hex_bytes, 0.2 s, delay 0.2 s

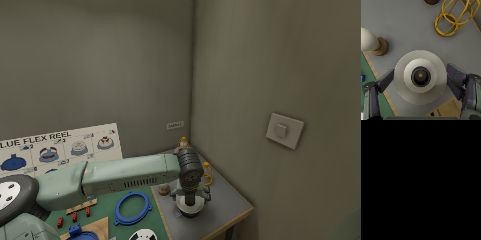R 38 487 388, 6 94 33, 100 -5 -4, 110. Base. Camera 534, 0 37 93, 100 0 0

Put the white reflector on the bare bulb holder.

8008008008008008001BD800800800
